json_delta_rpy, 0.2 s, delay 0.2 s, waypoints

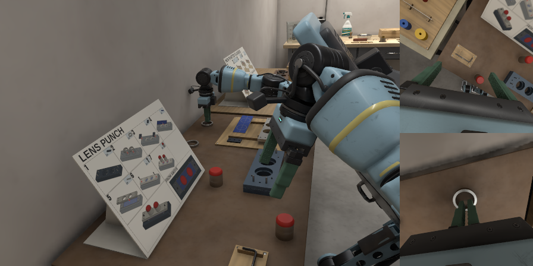R 577 -623 24, -1 -2 -100, -34 -94 2, 8. L 449 256 245, 34 -1 -94, -1 -100 1, 110. Base. Camera 554 757 556, 4 -92 -40, -100 -2 -7

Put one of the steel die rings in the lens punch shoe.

{"right": {"position": {"x": 4.0, "y": 0.1, "z": -8.0}, "rotation": {"roll": 0.4, "pitch": -0.1, "yaw": 0.0}, "grip": 0.08}, "left": {"position": {"x": -0.4, "y": -1.0, "z": -0.1}, "rotation": {"roll": 0.1, "pitch": 0.2, "yaw": 0.0}}, "base": {"forward": 0.5, "left": -0.4, "turn_left": 0.0}}
